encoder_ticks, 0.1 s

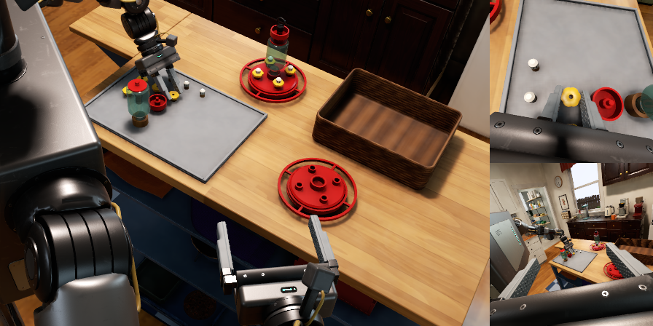R joints -18 56 62 142 -49 47 -85, 300 -305 1377, 30 95 -7, 95 -30 -1, 110. L joints 39 62 -61 64 -56 28 -166, 470 480 912, 21 -61 -77, -94 -33 0, 30. Torso joints 911. Camera 40 -660 1985, 34 57 -74, 89 -44 7
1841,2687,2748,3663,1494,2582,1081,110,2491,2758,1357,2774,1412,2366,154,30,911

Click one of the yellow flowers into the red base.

1840,2685,2752,3664,1493,2584,1081,110,2489,2786,1383,2841,1408,2343,201,1,911
